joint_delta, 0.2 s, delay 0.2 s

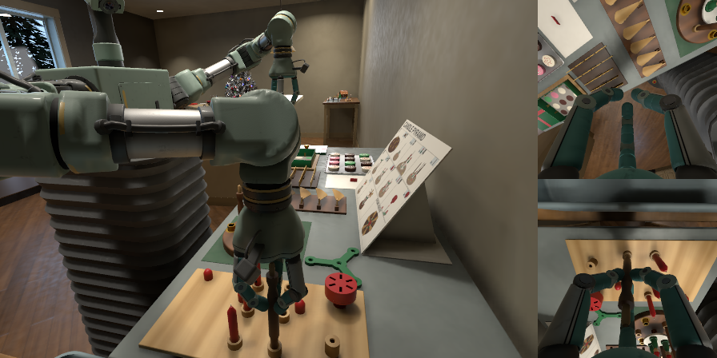R joints 92 53 -97 89 -120 102 34, 531 -356 110, 0 0 -100, -87 50 0, 10, tips 0 -13 146, 10 6 146, -11 7 146. L joints 126 55 -103 108 -108 124 -80, 423 295 322, 0 0 -100, -1 -100 0, 14, tips 0 15 147, 13 -8 147, -13 -8 147. Torso joints 384. Base. Camera 614 -660 401, -24 91 -33, 97 24 -4

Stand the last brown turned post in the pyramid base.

R520443519572492542609498t500519489i476485482m523486483 Lt500500500i500500500m500500500 B500500500
